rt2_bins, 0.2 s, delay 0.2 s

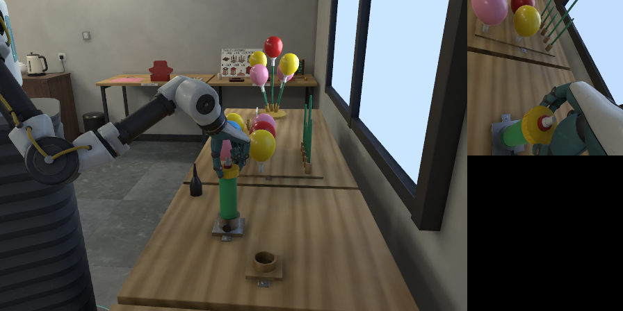R 515 -325 177, -1 1 -100, 93 38 0, 50, tips 9 15 124, 25 80 125, 7 80 125, -10 40 64, -21 40 58. Base. Camera 176 -1103 524, 39 85 -35, 91 -42 -2

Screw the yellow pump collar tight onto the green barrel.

0 128 129 128 129 128 149 168 130 128 128 128 128 128 128 128 128 128 128 128 128 128 127 128 128 128
